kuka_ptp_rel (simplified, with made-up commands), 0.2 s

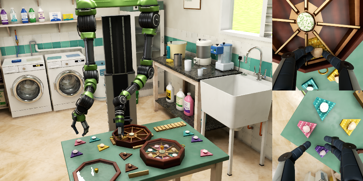R joints 7 2 84 -37 -104 -68, 432 -330 921, 0 0 -100, 54 84 0, 35, tips 0 -27 145, 12 25 147, -12 25 147. L joints -45 4 71 -30 -44 -130, 422 -71 857, 0 0 -100, 98 -21 0, 22, tips 0 19 145, 12 -20 146, -12 -19 146. Torso joints 834. Base. Camera 2063 -218 1747, -93 15 -33, 17 98 -4

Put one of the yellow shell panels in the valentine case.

R: GRIP(35.9)
L: PTP_REL {A1 -0.03, A2 0.02, A3 -0.06, A4 -0.04, A5 0.01, A6 0.06}
L: GRIP(6.6)
